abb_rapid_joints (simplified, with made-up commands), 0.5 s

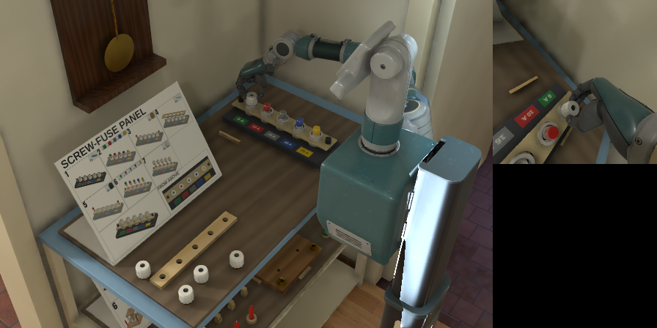R joints 71 60 -78 69 89 -46 -10, 654 -376 100, -1 1 -100, 96 28 0, 27, tips 14 25 124, 25 67 125, 6 67 125, -10 40 59, -21 40 54. Torso joints 679. Base. Camera -354 931 1309, 46 -58 -67, -79 -62 0
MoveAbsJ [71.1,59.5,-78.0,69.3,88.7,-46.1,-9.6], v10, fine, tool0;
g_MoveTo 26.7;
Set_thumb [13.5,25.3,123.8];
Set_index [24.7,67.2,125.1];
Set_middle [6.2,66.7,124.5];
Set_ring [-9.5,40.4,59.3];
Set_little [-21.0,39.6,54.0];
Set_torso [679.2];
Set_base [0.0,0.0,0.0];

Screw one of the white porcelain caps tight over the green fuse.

MoveAbsJ [74.6,56.8,-84.4,79.6,50.2,-61.2,63.8], v100, fine, tool0;
g_MoveTo 12.1;
Set_thumb [18.6,45.3,118.8];
Set_index [22.7,57.8,122.5];
Set_middle [6.0,58.2,121.6];
Set_ring [-10.0,41.8,56.5];
Set_little [-20.9,40.5,52.3];
